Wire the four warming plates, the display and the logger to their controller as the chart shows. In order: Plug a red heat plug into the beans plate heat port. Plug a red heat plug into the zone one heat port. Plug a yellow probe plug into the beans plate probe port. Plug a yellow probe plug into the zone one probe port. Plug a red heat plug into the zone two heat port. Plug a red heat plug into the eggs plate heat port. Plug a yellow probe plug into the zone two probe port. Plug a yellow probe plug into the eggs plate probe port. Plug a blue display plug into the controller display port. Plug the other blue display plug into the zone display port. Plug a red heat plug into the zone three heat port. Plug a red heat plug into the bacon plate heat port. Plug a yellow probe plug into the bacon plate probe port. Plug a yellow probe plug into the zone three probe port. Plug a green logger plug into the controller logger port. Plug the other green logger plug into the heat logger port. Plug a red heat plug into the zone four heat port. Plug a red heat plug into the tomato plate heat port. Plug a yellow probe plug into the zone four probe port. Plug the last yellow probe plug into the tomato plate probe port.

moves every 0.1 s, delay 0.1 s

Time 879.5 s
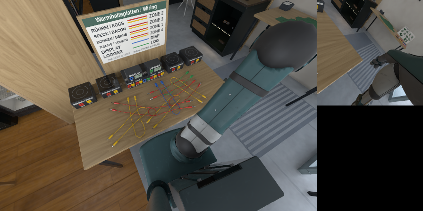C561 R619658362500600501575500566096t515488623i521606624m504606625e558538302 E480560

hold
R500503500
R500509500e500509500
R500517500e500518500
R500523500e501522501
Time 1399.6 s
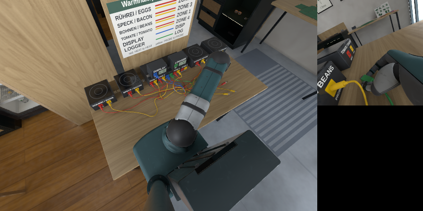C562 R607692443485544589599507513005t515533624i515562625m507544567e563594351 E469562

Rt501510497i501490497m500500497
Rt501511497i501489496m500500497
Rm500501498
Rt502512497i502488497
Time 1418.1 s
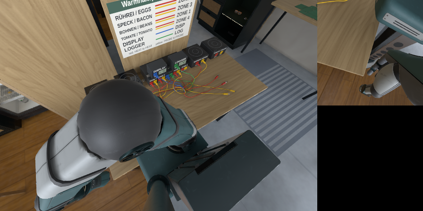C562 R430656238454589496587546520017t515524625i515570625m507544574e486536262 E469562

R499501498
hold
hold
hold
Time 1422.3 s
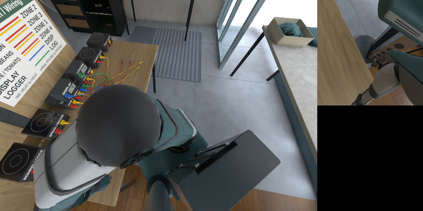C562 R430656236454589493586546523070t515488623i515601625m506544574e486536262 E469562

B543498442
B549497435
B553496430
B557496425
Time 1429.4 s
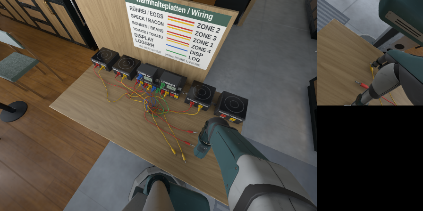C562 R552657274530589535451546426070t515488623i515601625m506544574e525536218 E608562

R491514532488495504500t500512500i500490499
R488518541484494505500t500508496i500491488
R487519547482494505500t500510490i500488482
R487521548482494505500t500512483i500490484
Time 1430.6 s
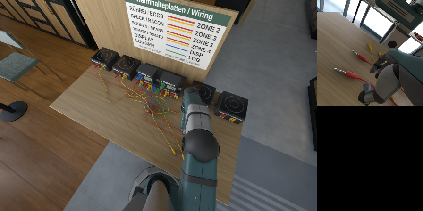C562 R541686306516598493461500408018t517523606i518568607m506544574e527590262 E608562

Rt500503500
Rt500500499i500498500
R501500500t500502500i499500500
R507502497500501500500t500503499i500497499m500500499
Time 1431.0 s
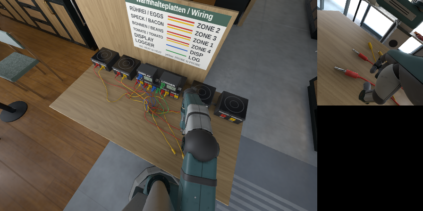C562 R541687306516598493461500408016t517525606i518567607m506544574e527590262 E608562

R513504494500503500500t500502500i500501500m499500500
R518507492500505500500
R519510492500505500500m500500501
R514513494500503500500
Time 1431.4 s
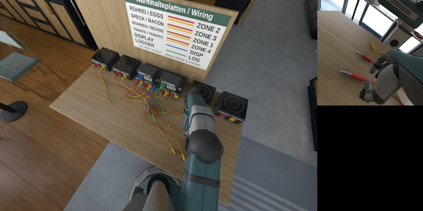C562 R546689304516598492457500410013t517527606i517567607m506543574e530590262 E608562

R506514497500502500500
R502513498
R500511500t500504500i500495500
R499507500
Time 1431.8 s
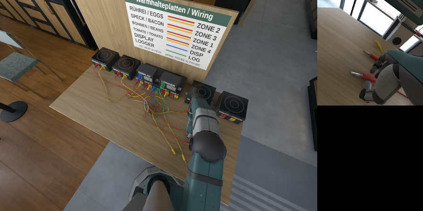C562 R550695302515598492454500411014t517527606i517568607m506543575e534595262 E608562

hold
Rt500503501i500496501
hold
Ri500497500
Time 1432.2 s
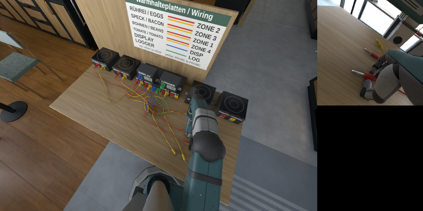C562 R550696302516598492454500411007t517531606i518562608m506543574e533595262 E608562

Rt500502500
Rt501501499i501497499
Rt501508497i502491496m500500497
Rt502513494i503487493
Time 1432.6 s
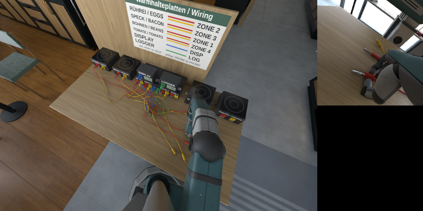C562 R550696302516598492454500411005t518532606i518560607m506543574e533595262 E608562

Rt501511495i502489494m500500497
Rt501510496i501491496m500500497
Rt500507498i499493498m500500497
R499501498498503497500t500505499i499495499m500500497
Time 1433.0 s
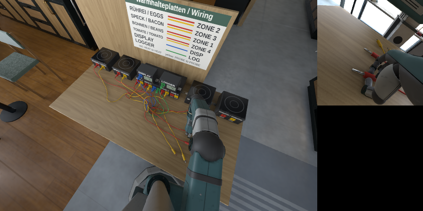C562 R550696302516598492454500411001t518534605i520557606m506543570e533595262 E608562

R499502496496508494500t500503499i499496499m500500497
R498503495493513490500t500502499i500497499m500500497
R497503494491516488500t500501500i500498500m500500497
R497503492489516487500t499500500i500499500m500501499
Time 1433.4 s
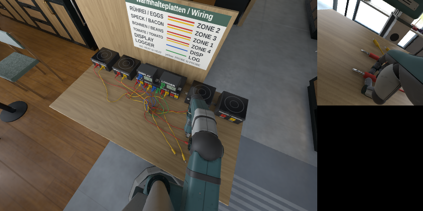C562 R550696301523596484444500417002t518534606i518558607m506543566e533597263 E608562

R497503492489515487500m500501501
R498504494491512490500t499499500i500499500m500500503
R499504495493508493500t500501499i500498499m500500504
R499503496496504496500t500507497i501493497
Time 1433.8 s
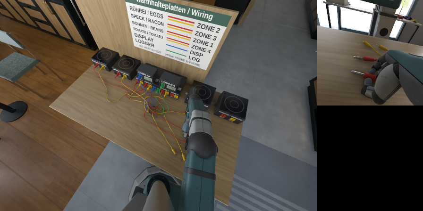C562 R549696297534586463426500432003t518533606i518558607m506544567e533607264 E608562

R499503498t501513494i502488494m500501500
Rt501517491i503484491m500500498
Ri503485491m500500497
Rt501518490i503484491m500500497
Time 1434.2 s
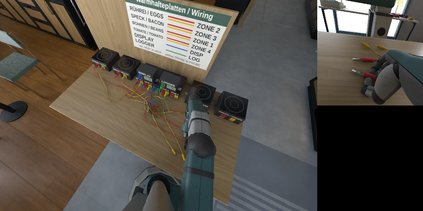C562 R549696297535585461425500434002t518534605i519557607m506544567e533607265 E608562

Rt502517491
Rm500501498
hold
R500501499
R500494499
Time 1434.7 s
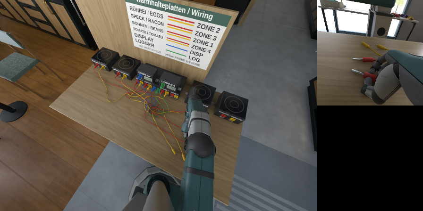C562 R549696297535585461425500434002t519534606i519557607m507545563e532607264 E608562

R500486499
R500481499t501514492i502488493m500500499
R500482499t500510495i501491496m500500498
R500489500t500508496i501493497m500500499
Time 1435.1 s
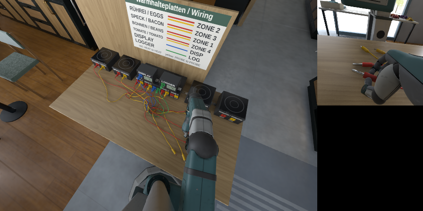C562 R549689297535585461425500434002t518534606i519557607m507545562e532601264 E608562

hold
hold
hold
R500493501500504496500
R500487502501509490500
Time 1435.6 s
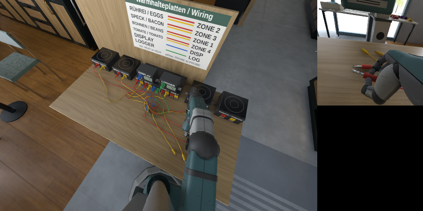C562 R549688296535585460424501435002t518534606i518557608m507545562e532600264 E608562

R500487503501514484500
R501489504502519480500
R501490506502522479500i502491495m500500501
R502490506503523479500
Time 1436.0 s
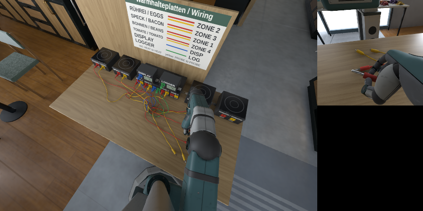C562 R550682298545575452414523455002t518534606i518557608m507545562e532595263 E608562

R502490505503524479500t501511494i502490494
R503491505503525480500t500509495i501491495
R503492505503525481500t501511494i502490494
R504493505503526482500t501509496i502491496
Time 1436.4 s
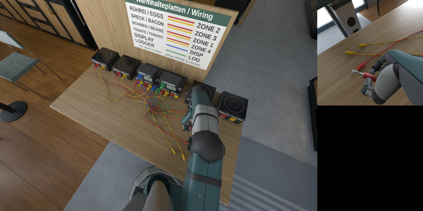C562 R550677300546563437415552489002t518534606i518557608m507545563e533591262 E608562

R504495505503527483500
R504497505503527483500t501508496i501492496
R504499505503527484500
R504500505503527485500t501509496i501491495
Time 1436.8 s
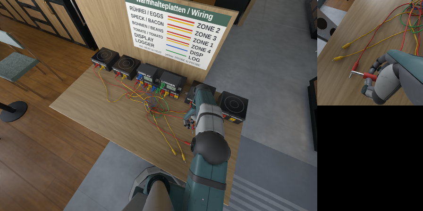C562 R551675302533554423435572523002t518534606i519557608m507545563e534588260 E608562

R505499504503528485500t501508496i501492495
R505499504504529486500t501509496i501491495
R505499504504528487500t501508496i501492496
R505498504504529488500t501510495i501490495
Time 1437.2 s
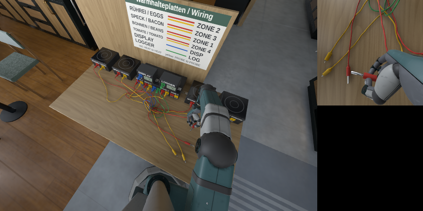C562 R552675304513553416463581546002t518534606i519557608m507545563e536585259 E608562

R505497503504529488500t501509496i501491496
R505497502504529489500
R505497503504530489500
R504497503504531490500
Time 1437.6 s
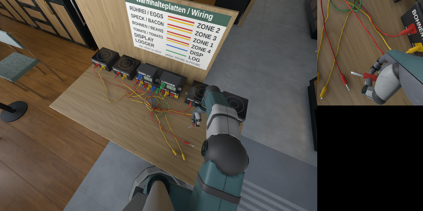C562 R553674305486558419502581558002t517534606i519557608m506545563e538579256 E608562

R504497502504530491500
R504496501505530491500
R504496501505531492500
R504496501505531493500
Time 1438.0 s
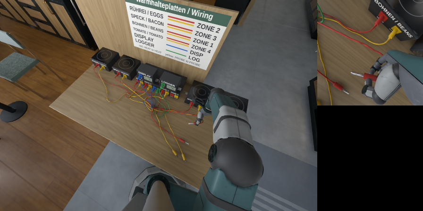C562 R554673307461566436540575553002t517534606i519557608m507545563e539572251 E608562

R503497501505530493500
R503497501506530494500
R502497501506529495500
R502497500505527496500
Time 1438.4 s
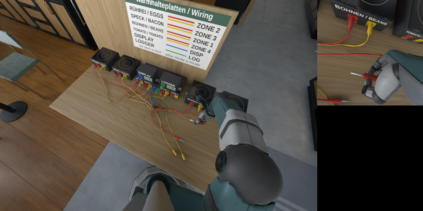C562 R555672308444575465568566533002t517534606i519557608m507545563e539564246 E608562

R502498500504521497500
R501498501503514498500
R500499500502508499500
hold
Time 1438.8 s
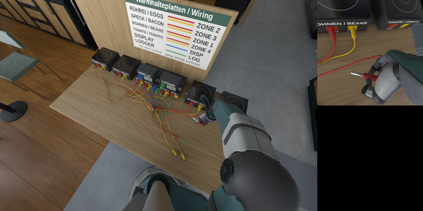C562 R556672310440579489578561513002t517534606i519557608m507545563e538559243 E608562

hold
hold
B499500500
B490500502
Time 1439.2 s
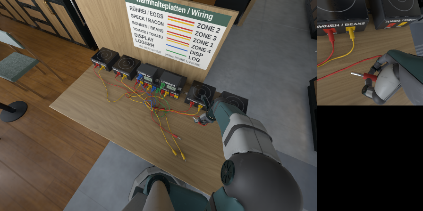C562 R555672310440580490579561511002t517534606i519557608m507545563e538559243 E608562

B475500505
B461500508
B452499511
B447499512
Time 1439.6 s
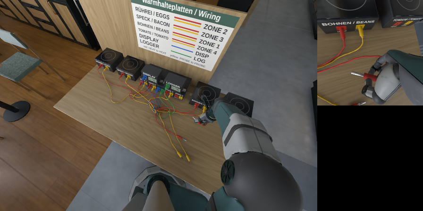C562 R555672310440580490579561511002t517534606i519557608m507545563e534559244 E608562

B450500509
B457500507
B469500507
R501500500 B486500504
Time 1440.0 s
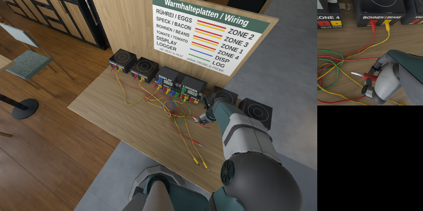C562 R556672310440580490579561511002t517534606i519557608m507545563e538559243 E608562

hold
hold
hold
hold
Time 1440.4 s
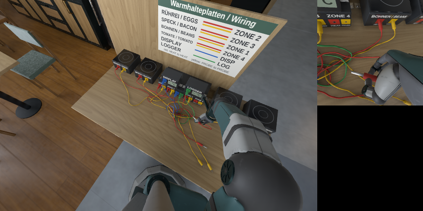C562 R555672310440579490579561511002t517534606i519557608m507545563e537559243 E608562

hold
hold
hold
hold
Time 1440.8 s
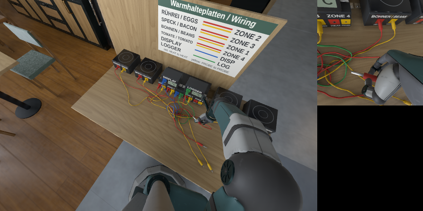C562 R555672310440580490579561511002t517534606i519557608m507545563e538559243 E608562

R503500502501506500500
R506500506502513499500
R509499509504521499500
R511499512505528499500t501510495i501490494
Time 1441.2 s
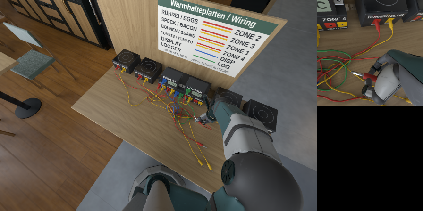C562 R557672312440580500580560501002t517534606i519557608m507545563e538559242 E608562

R512500513506531499500t502512494i502488493
R513501514507531499500t502514493i503487492
R513502515507532500500t502516492i503485491
R513504515507532501500t502517490i503484490
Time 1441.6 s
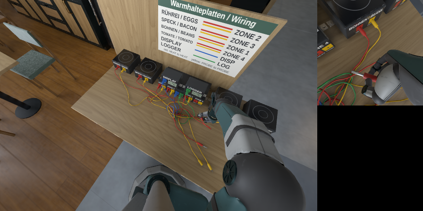C562 R562672318447580530576560474002t517534606i519557608m507545563e539559242 E608562

R512509515507531502500t502519489i504483489
R510514515507529502500
R501517517506522502500
R492518519504513502500
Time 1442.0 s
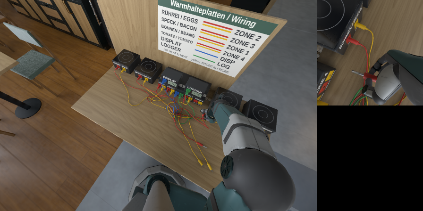C562 R568676327467574559555566449001t517535606i518557608m507545563e540563245 E608562

R485516518503505501500
R481513516502499500500
R480511515501496500500t502515492i503486492m500500499
R480510515500496500500t502511495i502490495
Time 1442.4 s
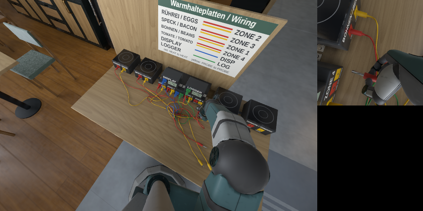C562 R563683335472571565549569446001t517535606i518557608m507545563e537569251 E608562

R482509513500496500500t502509496i502491496
R486507510500497500500t501509496
R492503505
hold
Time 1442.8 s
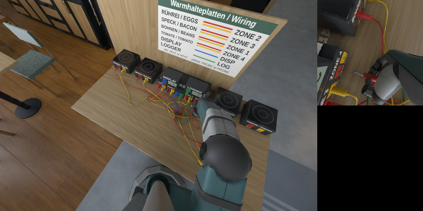C562 R555687341468571563552569449002t517534607i519557609m507545562e534574255 E608562

hold
hold
R503500505
R505501510
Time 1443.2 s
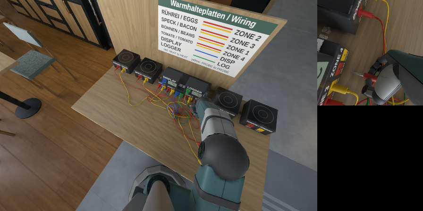C562 R554687341468571563552569449002t517534607i520557609m507545562e534575255 E608562

R506501511499501500500
R506501510
R505500508500501500500
R503500506
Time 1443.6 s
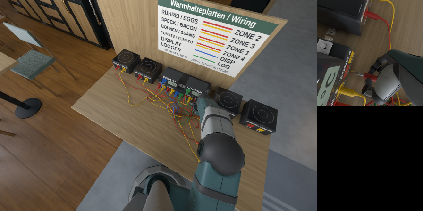C562 R557687345469571563551569448002t517534607i520557609m507545562e535579257 E608562

R503499506
R503499505
hold
hold
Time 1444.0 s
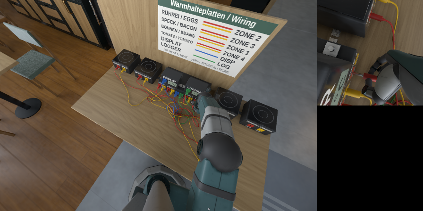C562 R558687348469571563551569448002t517534607i520557609m507545562e536581257 E608562

hold
R500500500
hold
R501500502501501500500
R502500505502503500500
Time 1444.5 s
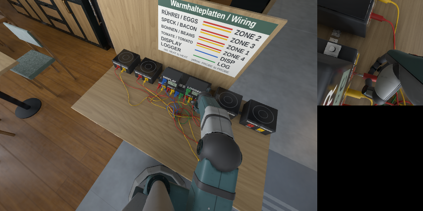C562 R558687348469571563551569448002t517534607i520557609m507545562e536582258 E608562

R503500506502503500500
R503500506
R503499506501501500500t503511494i501489493m500500501
R503499507t503513493i501487492
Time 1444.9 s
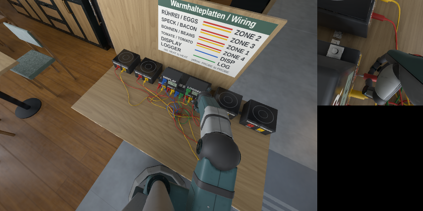C562 R559688350471570566549570448002t516534607i519557609m507545562e536583258 E608562

R503499506t504515492i503486491
R504499506t504516491i503485490
R504498507t504518490i500483489
R504498507t506518489i504483489
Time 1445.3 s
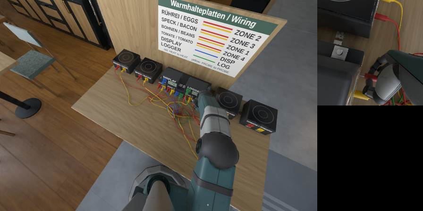C562 R560688352472569566549570447001t515535606i518557608m507545563e536586259 E608562

R504498508
R505498509
R505498509t506518490
hold
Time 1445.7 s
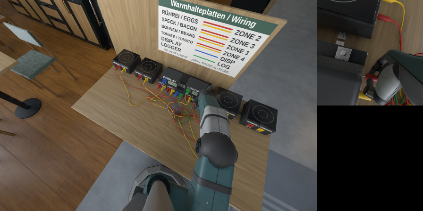C562 R561688354472569566548570447001t514535606i519557607m507545563e537587260 E608562

hold
hold
R502498504
R503498506
R503497506
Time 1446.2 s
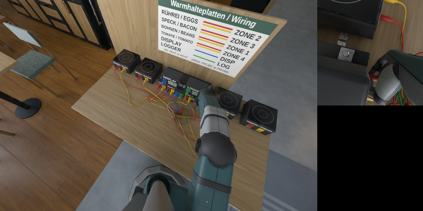C562 R562688355472569566549570447001t514535606i519557607m507545563e537588260 E608562

R503497506
R503497506
hold
hold
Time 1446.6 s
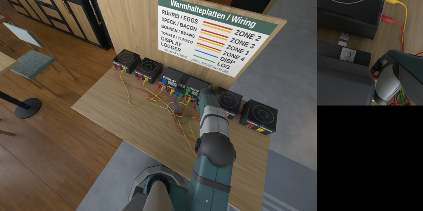C562 R562688355472570566548570447001t514535606i518557608m507545563e537589260 E608562

R502498503
R501499501t505513493i503486492
R500499501t501505498i501495498
R501499501500499500500t500499500i500501500
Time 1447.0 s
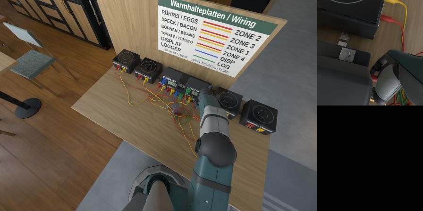C562 R562688355472569566548570448001t514535606i519557608m507545563e537588260 E608562

Rt500497501i500503500
Rt500495501i500504499
Rt502492500i499508499m500499505
Rt503494501m500499506
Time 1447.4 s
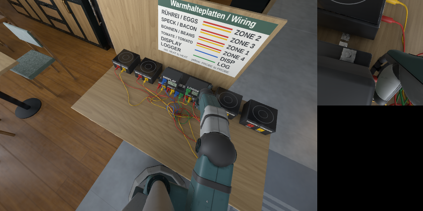C562 R562688355471569566549570448009t514530607i518562607m507545564e537588260 E608562

Rt503498499i499504500m500500506
Rt502501500m500500506
Rt502501499m500500503
Rt502501500m500500504
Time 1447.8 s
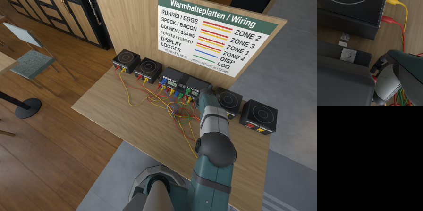C562 R562687355471569566549570448013t516528606i517566607m507544571e537588260 E608562

Rm499500504
Rt502501500m499500505
R500500500m499500505
R501495495500501500500t502500500m500500505
R503490490t502499500
R503483486500502500500t501499500m500501500
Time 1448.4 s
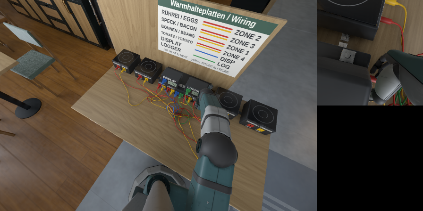C562 R562686353472569566549570448012t518528606i517567607m506543577e537584258 E608562

R502478484500501500500t499499500m500500499
R498472481499497499500m500500498
R494469481498492499500m500500498
R495477486497482497500
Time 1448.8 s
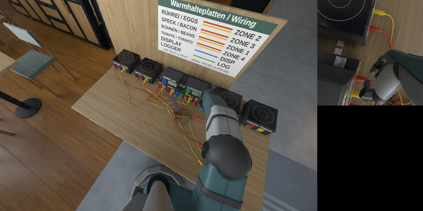C562 R563677347472569566549570448013t518527606i517567607m506543576e536574254 E608562

R499489492496473495500
R501496496495469495500
R501498497495468495500
R501498497495467495500
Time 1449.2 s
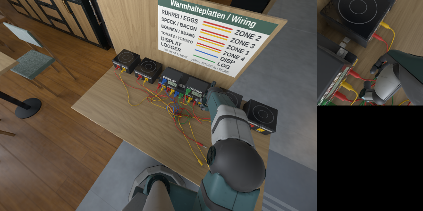C562 R561671342453576545572562470013t517527606i517567607m506544574e537570251 E608562

R501497498495468496500
R500498498496468496500
R499498497496468496500
R499498497496468497500
